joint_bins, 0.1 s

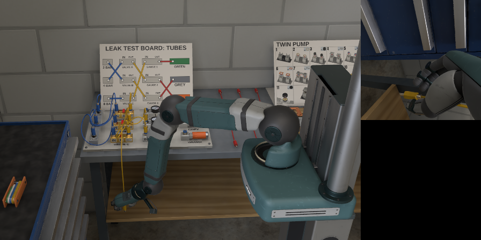R joints 32 91 80 -39 -50, 544 -322 572, 3 -57 -82, 99 10 -3, 26, tips 15 26 124, 24 67 125, 6 68 126. Torso joints 661. Base. Camera 408 1036 1797, -6 -85 -52, -100 6 0

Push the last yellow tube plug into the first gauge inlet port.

129 130 125 129 127 71 128 128 128 128 128 128 128 128 128 128 128 128 128
